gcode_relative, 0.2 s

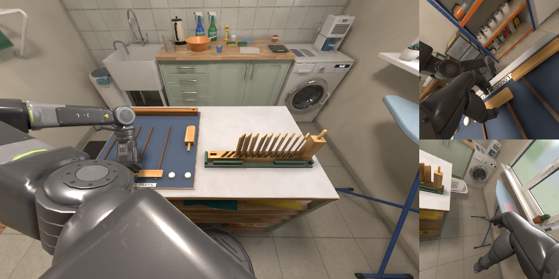R 316 -438 1194, 0 0 -100, 100 0 0, 96, tips 15 -12 123, 21 106 124, 4 106 125, -13 107 122, -28 104 102. L 112 463 903, 7 -8 -99, 82 57 1, 39, tips 15 -19 125, 24 -73 125, 7 -74 125, -10 -40 66, -22 -39 60. Base. Head 36 48. Camera 62 47 1412, 53 39 -75, 59 -81 -1

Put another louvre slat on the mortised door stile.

T2 G91 G1 X0.1 Y-0.2 Z-3.3 A0.0 B0.0 C0.0 S39.4
